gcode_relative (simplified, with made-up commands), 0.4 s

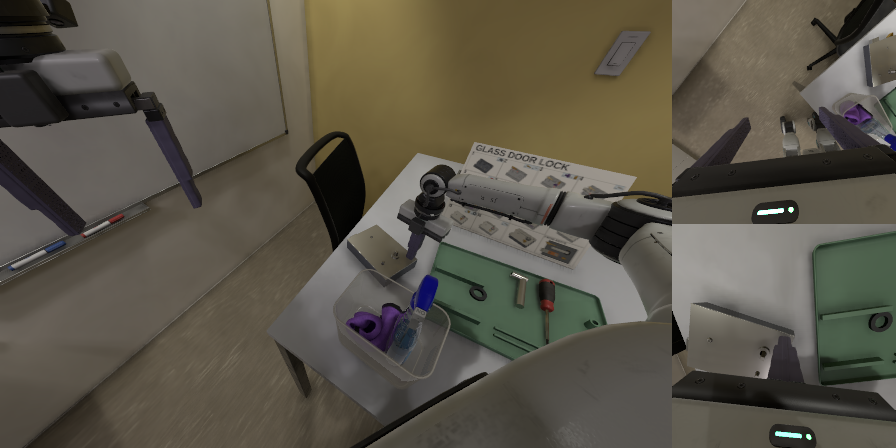R 461 -416 62, 0 0 -100, -93 -36 0, 0. L 465 121 407, 0 0 -100, 0 -100 0, 128. Base. Head -23 43. Camera 146 -32 597, 67 -29 -68, -39 -92 0

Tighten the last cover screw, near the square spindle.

T1 G91 G1 X0.0 Y0.0 Z0.0 A0.0 B0.0 C0.0 S14.0
